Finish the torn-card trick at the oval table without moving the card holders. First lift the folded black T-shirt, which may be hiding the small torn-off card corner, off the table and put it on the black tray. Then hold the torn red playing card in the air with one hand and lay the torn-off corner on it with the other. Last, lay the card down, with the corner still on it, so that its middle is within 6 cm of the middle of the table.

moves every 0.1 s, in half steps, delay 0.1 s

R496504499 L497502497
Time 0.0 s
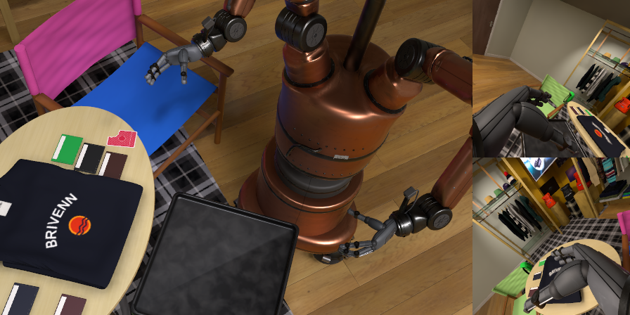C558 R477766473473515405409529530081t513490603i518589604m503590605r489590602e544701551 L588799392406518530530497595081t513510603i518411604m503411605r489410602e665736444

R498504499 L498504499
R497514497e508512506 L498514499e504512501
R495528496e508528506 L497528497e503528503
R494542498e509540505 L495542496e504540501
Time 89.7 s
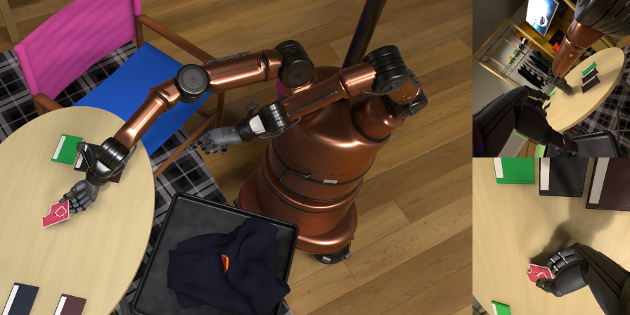C558 R406860434419524446521597511022t513520604i518559606m504550603r490557602e488813508 L505823461460591490589541521060t512510603i512411604m506464563r492466556e609752478

Rm500520502r500501500
R494520501500500500500m500520502
Rm500520501
Rm499520501
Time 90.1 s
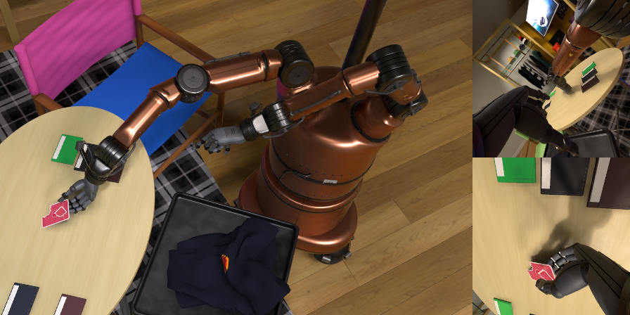C558 R406859434419523446522597510025t513520604i518559605m504555603r490559602e488813508 L506822461460591490589541521061t512511603i513411604m506464563r492466556e610752478

R497524500
Rt500496500i500504500m499524500r500504500
R499516502503500500500t500484500i500516500m499537496r500516500
R500506503506500499500t500473500i500526500m500550491r500523501
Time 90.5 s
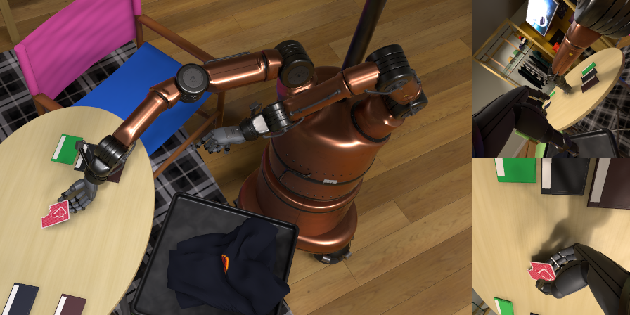C558 R406859434419523446522597509027t513519604i518560605m504558604r490560602e488813508 L506822461460591490589541521061t512511603i513411604m506464563r492466556e610752478

R497504503t500474499i500523500m500547490r500524500
R494504501m501539488r500517499
R494504501i500506498m501535488
R494504501m501532488r500504499
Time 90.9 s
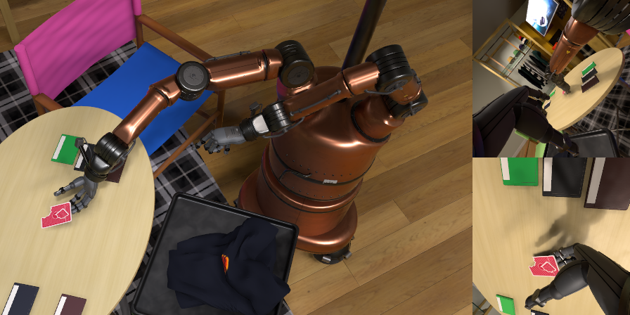C558 R406855434419524446522597510081t513491604i518586605m503588604r490588603e488810509 L506823461460591490589541521061t512511603i513411604m506464563r492466556e610752478

R496504502
R496502502m501523490 L497502497
R497506503m501518492
R501510506m501514494
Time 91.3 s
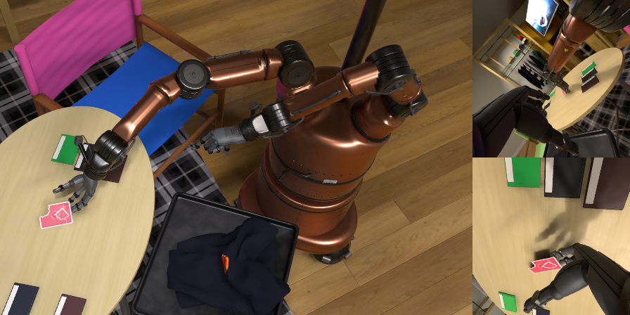C558 R406853434419524446522597511081t513490603i518586605m503600602r489590602e488809509 L506823461460591490589541521061t512511603i513411604m506464563r492466556e610752478

R502512507503500497500m500511495
R502510507m500509496
R503510505504500495500m500507497
R505510507505500494500m500505498
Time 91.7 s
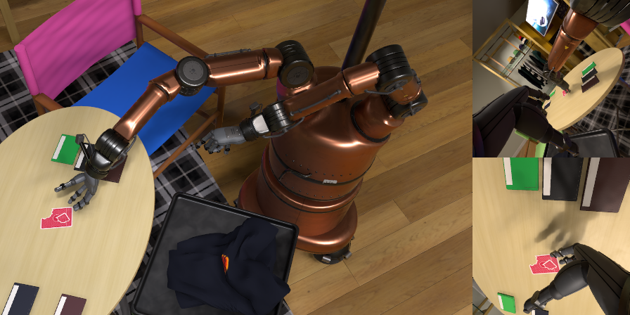C558 R407853435420525446523597511081t513489603i518586605m504600602r489590602e487807511 L506822461460591490589541521061t512511603i513411604m506464563r492466556e610752478

R505508507506500492500m500504499
R503508505508500491500m500503500
R506506505509500489500m500501500
R508506506509500489500m500500501
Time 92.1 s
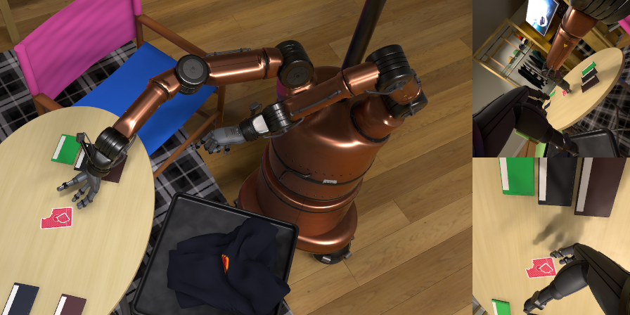C558 R410854437422533447529594515081t513489603i518586605m504598603r489590602e488806511 L506823461460591490589541521061t512511603i513411604m506464563r492466556e610752478

R506504508509500489500m500499500
R508502509509500486500m500498501
R511498509509500486500m500497500
R514494509509500486500m500494501
